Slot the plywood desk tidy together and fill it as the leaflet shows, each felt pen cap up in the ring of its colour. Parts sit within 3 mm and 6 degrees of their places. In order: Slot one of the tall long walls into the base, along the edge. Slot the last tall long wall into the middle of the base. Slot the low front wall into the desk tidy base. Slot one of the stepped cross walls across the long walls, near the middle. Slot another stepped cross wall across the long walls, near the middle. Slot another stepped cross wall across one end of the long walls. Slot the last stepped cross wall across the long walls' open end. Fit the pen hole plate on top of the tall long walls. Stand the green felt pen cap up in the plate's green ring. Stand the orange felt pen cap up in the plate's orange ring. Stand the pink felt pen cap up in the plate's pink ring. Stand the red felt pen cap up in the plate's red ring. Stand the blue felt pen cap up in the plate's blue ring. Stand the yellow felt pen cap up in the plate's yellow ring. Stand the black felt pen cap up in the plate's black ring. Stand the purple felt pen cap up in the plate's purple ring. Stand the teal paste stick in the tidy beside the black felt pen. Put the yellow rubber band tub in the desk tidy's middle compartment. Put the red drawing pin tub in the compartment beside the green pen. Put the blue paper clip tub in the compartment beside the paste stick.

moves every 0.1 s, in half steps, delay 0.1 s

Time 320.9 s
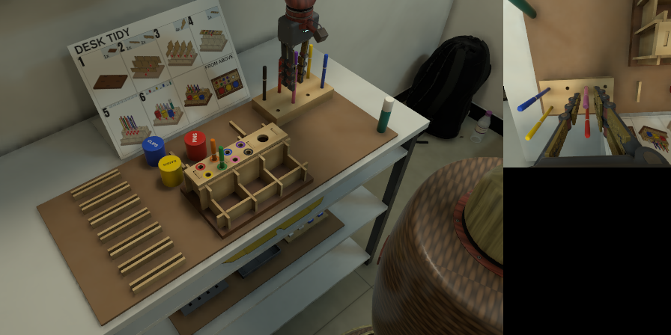C547 R525676489500600499421499438028e560533422

hold
R501496496500500500472
hold
hold
hold
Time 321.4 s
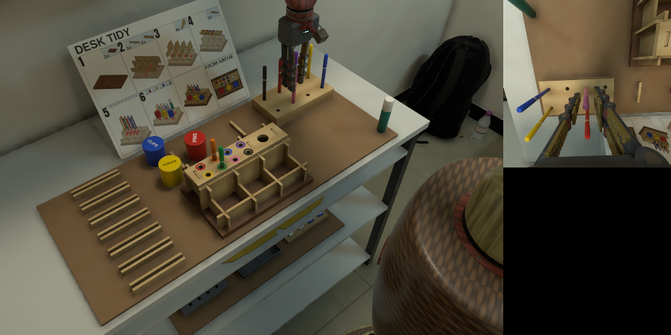C547 R525676489500600499421499438028e560533422

hold
hold
hold
hold
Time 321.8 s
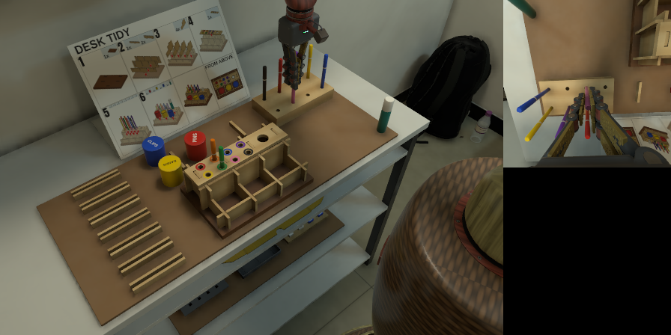C547 R525676489500600499421500438008e560533422

R500496497
hold
hold
hold
